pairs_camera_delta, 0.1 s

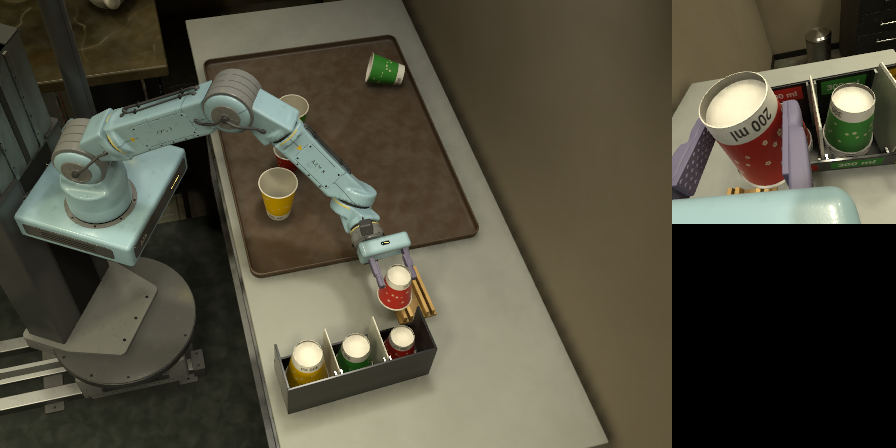R 95 114 1526, 30 86 -41, -95 23 -22, 55. Base. Camera 2335, 5 -58 -82

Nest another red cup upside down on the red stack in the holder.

position x=-2 y=+11 z=-10 rotation rx=-0.2 ry=-0.2 rz=+0.3 grip=-1 | base forward=+0 left=+0 turn_left=+0.0
